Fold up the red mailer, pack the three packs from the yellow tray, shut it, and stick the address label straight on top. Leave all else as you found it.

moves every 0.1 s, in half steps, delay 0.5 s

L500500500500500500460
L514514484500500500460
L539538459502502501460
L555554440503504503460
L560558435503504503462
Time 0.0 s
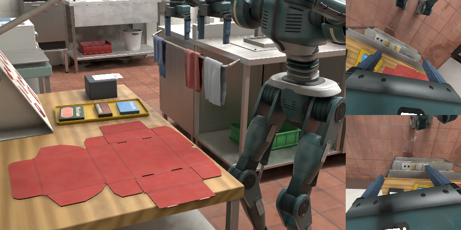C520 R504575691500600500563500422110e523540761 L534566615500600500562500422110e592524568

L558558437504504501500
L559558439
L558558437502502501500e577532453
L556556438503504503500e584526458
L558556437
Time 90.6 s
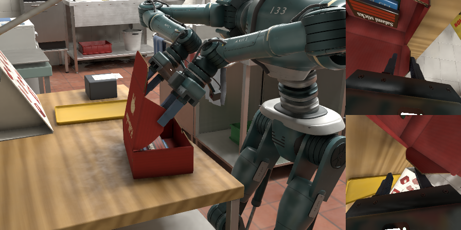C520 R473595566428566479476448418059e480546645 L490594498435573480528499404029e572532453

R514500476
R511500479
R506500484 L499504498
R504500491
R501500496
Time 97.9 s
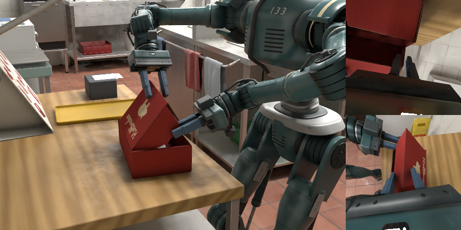C520 R489587528521578441412488454040e478548636 L500603500411540479524500403016e578552449

R518536506494500533500 L514494420517498469500
R518540506493500535500 L509490421517498469500
R518540506493498535500e502530499 L505488422517498469500
R518542506493498535500e506564500 L503488423517498469500
R516542504493498535500e513592503 L501488423516498467500
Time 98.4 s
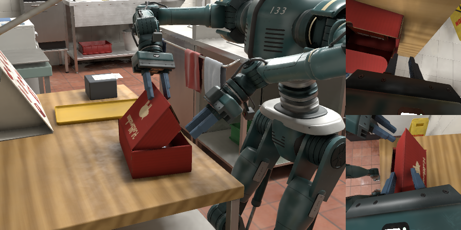C520 R491589528514578440413481454040e478547637 L510601492427567483525502403030e593540444

R512540505492498533500e519592503 L499486424516500467500
R508534506494498526511e522576505 L497484424517500469500
R502520516510496497500e515542511 L495482427517498469500
R498502525524492467517e505510513 L493482434515498471500
R502500524527494452500e499496504 L493488458510500481500
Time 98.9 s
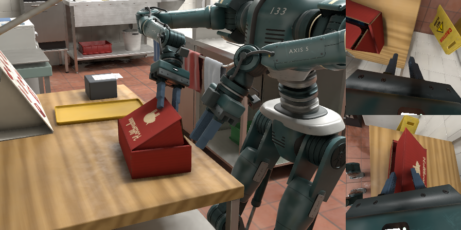C520 R496599530490575434424452456040e479554637 L512598471449586493528509404030e607532444

R512502513524500450500 L498496484
R516510506525504460500
R513518503524504471500
R506524500520504480500
R502524499517502487500
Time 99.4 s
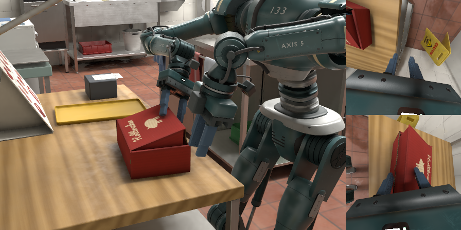C520 R498605533489577437428450452060e482569639 L511593451475597507533515407030e599529445

R500522500511500493500
R500520500
R500514500
hold
hold
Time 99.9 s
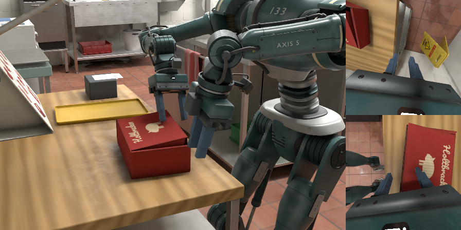C520 R500608535514588454416486447063e481569634 L511592449479597509533515407030e597529446

R495484505504498507500
R490466511505494517488
R488446503506496530500
R489442497507502533500
R494460493504502524500
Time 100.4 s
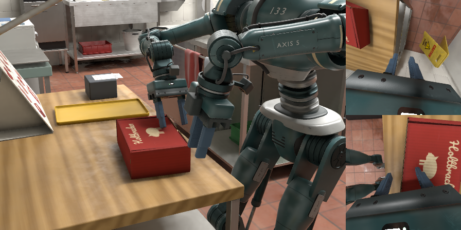C520 R500611535517589458416491446063e481570632 L511592449478597508533515407030e597529446

hold
hold
hold
R500500500
hold
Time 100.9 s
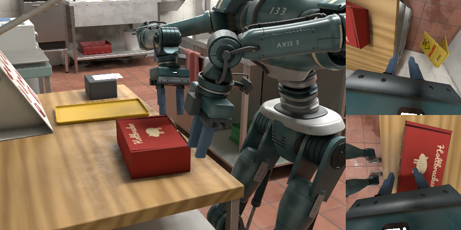C520 R498602536501593462420478444051e479563628 L511592449478597508533515407030e597529446

hold
B499500496
B495499483
B488499466
B482499451
B478499440
B477499434
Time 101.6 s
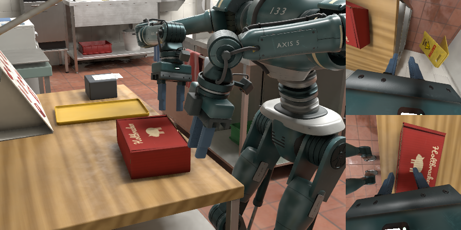C520 R498600535497593463421476444051e478562627 L511592449478597508533515407030e597529446

B477499434
B479499440
B483499450
B488499464
B494499482
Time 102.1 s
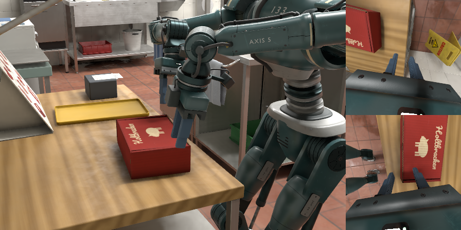C520 R499600552492593464414476456051e492562645 L500592465480597511520515403030e585529449

hold
hold
hold
hold
hold
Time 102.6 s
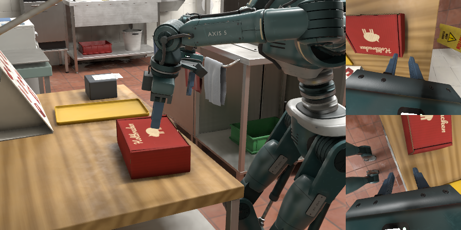C520 R504600575485593466407475473051e517562669 L489592489482597515501515401030e568529458

hold
R474492550494498510480
R447486600489494520500
R439486623488494524500
R440492621488494524500
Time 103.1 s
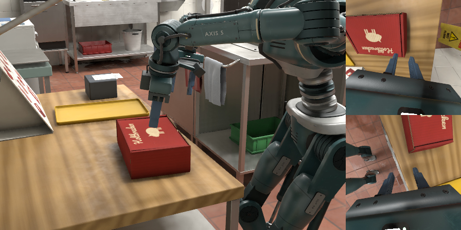C520 R505600577485593466406476475051e518562670 L488592491483597515499515401030e568529459

R437494617488494524500e596480599
R438496619488494524500e599474586
R438496621488494524500
R438500621488494524500
R438502619488494526500
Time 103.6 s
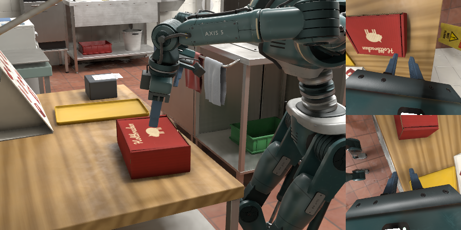C520 R496598594475588460411463474032e529561688 L488592492483597515499515401030e568529459

R440502619488494526500
R440504619490492523500
R440508619490492523500
R440512619488494526500
R442514618488494526500
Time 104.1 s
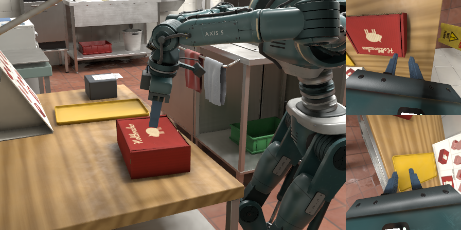C520 R478597629458574447424440476031e554555709 L488592491483597515499515401030e568528459

R442520612488494524500
R447524600490494523500
R467518564494496516500
R487508528498498507500
Re496494499
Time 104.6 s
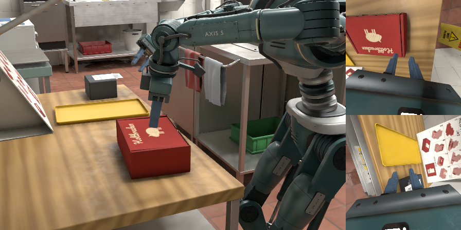C520 R462599662447557437441422480031e564554713 L488593491483597515499515401030e568529459

hold
hold
hold
hold
R485526498e484526486
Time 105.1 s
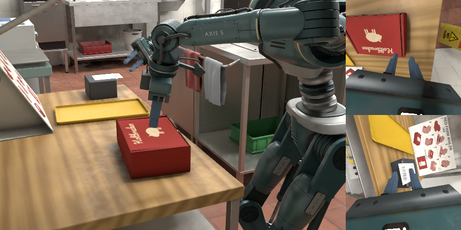C520 R453603680442545432453413483031e558562709 L488592491483597515499515401030e568528459

R468548496500502500500e464546472
R458544490
R459516486500500500488
R470494487
R482486494
R492488500
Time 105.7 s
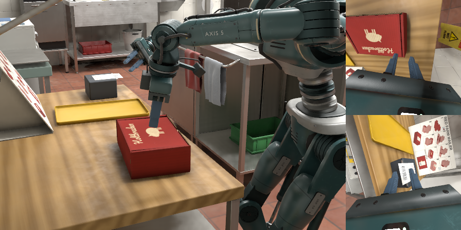C520 R452604680442545432453413483031e557563709 L488592491483597515499515401030e568529459

hold
hold
R500500500500502500482
hold
hold
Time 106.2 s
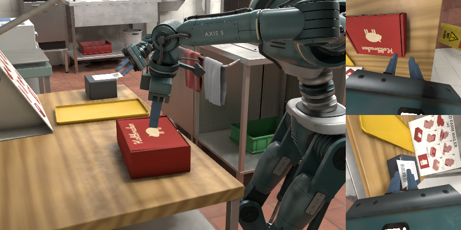C520 R444609677442545432453414483019e548568702 L488593491483597515499515401030e568528459

hold
hold
hold
hold
hold
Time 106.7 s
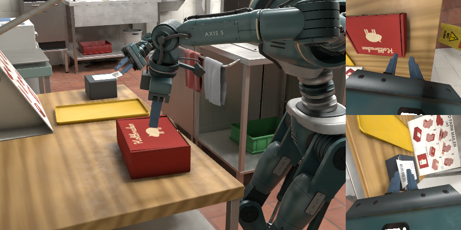C520 R443608677442545432453414484019e548568702 L488592491483597515499515401030e568529459

hold
hold
R500490500500500506500
R498474499497500511500
R498446499493500514500
